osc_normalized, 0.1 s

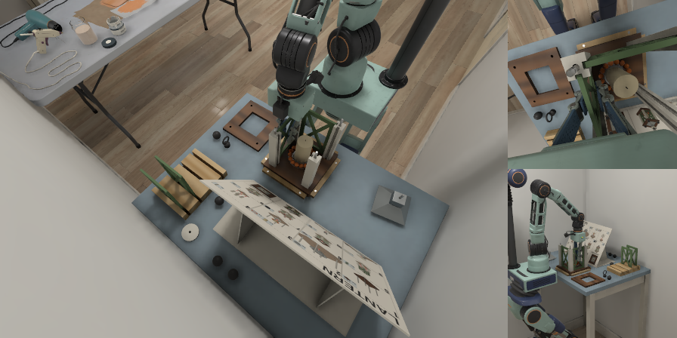R 322 -12 107, -2 0 -100, -1 100 0, 18. Base. Camera 692 203 698, -33 -33 -88, -63 78 -6

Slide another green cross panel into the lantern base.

[0.000, 0.000, 0.050, 0.000, 0.000, 0.000, 0.74, 0.000, 0.000, 0.000]
